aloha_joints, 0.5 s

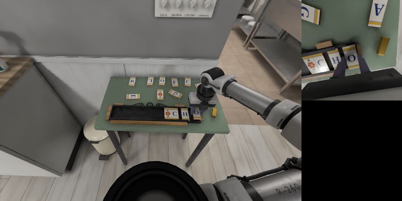R joints 80 99 -100 114 -87 76 -150, 659 -186 35, 3 -1 -100, 5 -100 1, 34. Torso joints 606. Camera 247 7 593, 64 5 -77, 8 -100 0
[1.393, 1.725, -1.748, 1.986, -1.520, 1.326, -2.619, 0.31, 0.606]

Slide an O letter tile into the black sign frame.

[1.395, 1.712, -1.768, 2.005, -1.544, 1.304, -2.598, 0.21, 0.606]
